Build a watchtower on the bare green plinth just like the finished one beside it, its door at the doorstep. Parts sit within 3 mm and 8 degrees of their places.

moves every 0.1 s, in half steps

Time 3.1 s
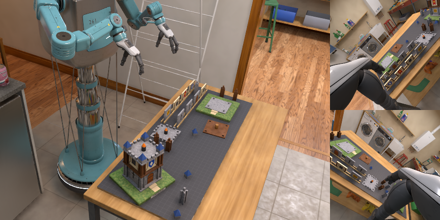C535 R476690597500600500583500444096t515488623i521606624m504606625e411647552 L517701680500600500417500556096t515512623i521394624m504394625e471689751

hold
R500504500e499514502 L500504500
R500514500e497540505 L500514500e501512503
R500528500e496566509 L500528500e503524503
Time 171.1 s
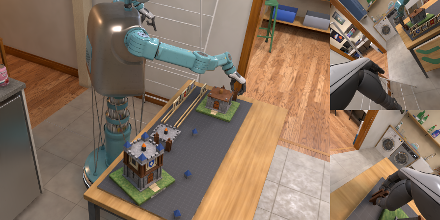C535 R625752658500600500594500466017t515530624i524561626m506562625e557685611 L488710774500600500400500508064t515508624i515400626m506457574e407703772

Rt501514496i499493498m499495498
R498496499
R499490497m500495498
R494474489498502499500e507480481
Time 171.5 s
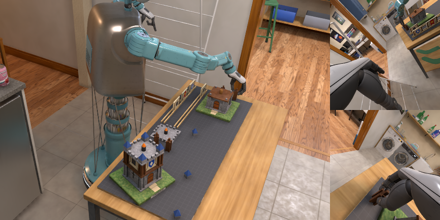C535 R624751658500600500594500466016t515531624i524561626m506562625e557684610 L488710774500600500400500508064t515508624i515400626m506457574e407703772

R486454478498504499500e509468462
R480432467500506500500
R475418458502508501500
R472412452500508500500
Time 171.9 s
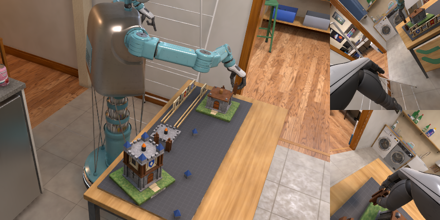C535 R620736650501600500592499461016t515531624i524561626m506562625e559677599 L488710774500600500400500508064t515508624i515400626m506457574e407703772

R470410451499508502500
R470426451499508502500
R471456449499508502500e491472447
R474482457499508502500
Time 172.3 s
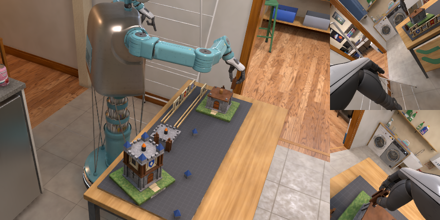C535 R613723640501600500590499456016t515531624i524561626m506562625e557670587 L488710774500600500400500508064t515508624i515400626m506457574e407703772

R484496473
R492502490
hold
R500500500
hold
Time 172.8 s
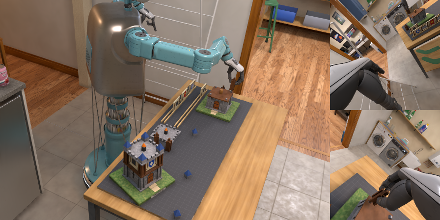C535 R612723637500600500589500455016t515531624i524561626m506562625e556669583 L488710774500600500400500507064t515508624i515400626m506457574e407703772

hold
R500500500501502498500
R498502499504504495500
R498506499504506495500i498492497
R500508500
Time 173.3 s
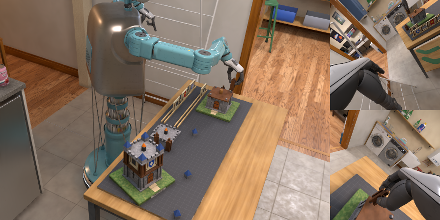C535 R612723637502600502588499453016t515531624i524561626m506562625e556670582 L488710774500600500400500508064t515508624i515400626m506457574e407703772

R499510502
R500510500
R500510500
R500510500
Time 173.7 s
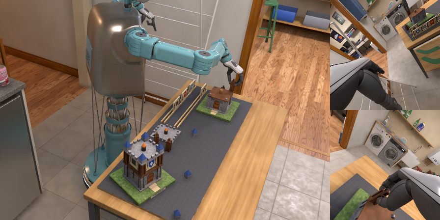C535 R612725637503600502588499452016t515531624i523561625m506562625e556671583 L488710774500600500400500508064t515508624i515400626m506457574e407703772

R500512500
R500510500
R500508500
hold
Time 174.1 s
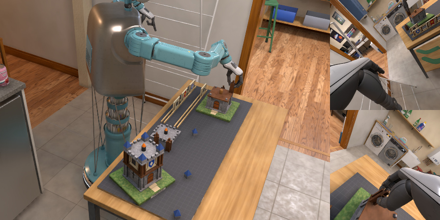C535 R612727638503600502588499452016t515531624i523561625m506562625e556672583 L488710774500600500400500508064t515508624i515400626m506457574e407703772

hold
R500502500t501509498i499494498m500497499
Rt500503500i500498500m500499500
Rt500499500i500501500m500501500
Rt500499500i500501500m500501500
Rt500498500i500502500m500502500
Rt500498500i500502500m500503500
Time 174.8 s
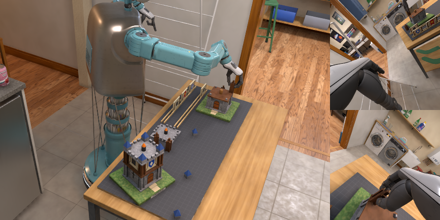C535 R612728638503600502588499452020t514528624i524563626m506564625e556672583 L488710774500600500400500508064t515508624i515400626m506457574e407703772

Rt500494500i500507500m500506500
hold
Rt501497500m500504500
hold
hold
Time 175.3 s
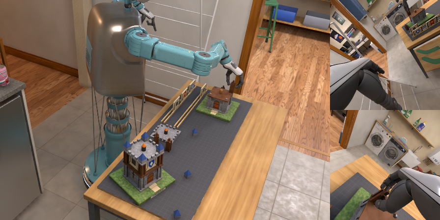C535 R612728638503600502588499452032t515524624i524570626m507570625e556672583 L488710774500600500400500508064t515508624i515400626m506457574e407703772

hold
R500498500
R501492503499498502500
R500478504496498505500
R498450514496494505500
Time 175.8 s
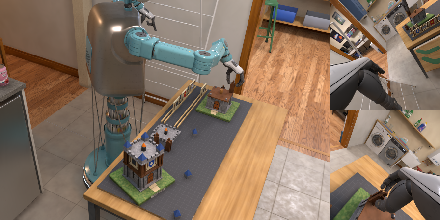C535 R612724638501600500588500453032t515524624i524570626m507570625e556671584 L488710773500600500400500508064t515508624i515400626m506457574e407703772

R494432528499488502500
R490464550500476500500e507478519
R484516572500468500500
R485566581500464500500
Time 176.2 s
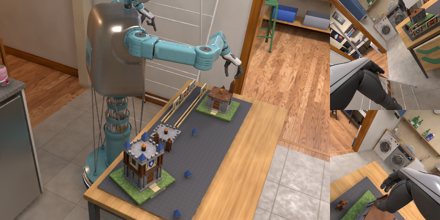C535 R609721650500600500596500470032t515524624i524570626m507570625e558668588 L488710774500600500400500507064t515508624i515400626m506457574e407703772

R485592579500466500500
R486594568500470500500
R487580556500474500500e499536535
R492552536501482498500e499520522
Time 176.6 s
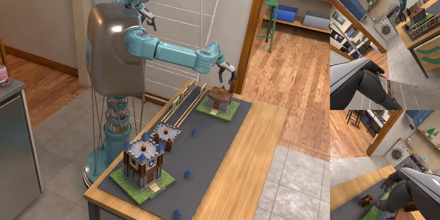C535 R607739664500600499600500491032t515524624i524570626m507570625e558677597 L488710774500600500400500508064t515508624i515400626m506457574e407703772

R496526518501490498500
R497510505
hold
R500500500
hold
R501502498
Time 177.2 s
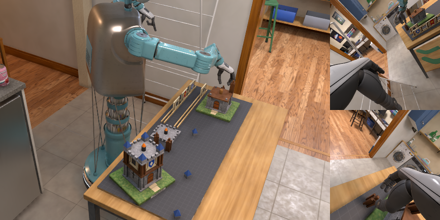C535 R606741665501600500600499493032t515524624i524570626m507570625e558678598 L488710774500600500400500508064t515508624i515400626m506457574e407703772

R500512500501500503500
R502526501501502503500
R502542501
R500552500
